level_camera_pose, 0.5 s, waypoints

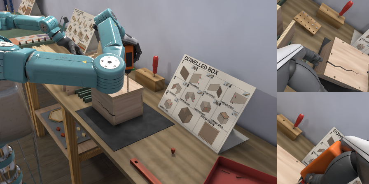R -36 435 1079, 0 100 8, 81 -5 58, 33, tips 28 22 124, 19 72 125, 4 68 124. L -265 484 1212, 54 44 -72, -35 -66 -66, 96, tips 15 12 123, 21 -106 124, 4 -106 125. Base. Camera 739, 1 48 88, 100 -1 0
R491609520500600508581495558033t500500500i500500500m500500500 L434621553554544428465434434096t500500500i500500500m500500500 B500500500

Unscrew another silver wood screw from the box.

R491613519500600506581497559018t493536487i501475492m501492497 Lt500500501m500499500
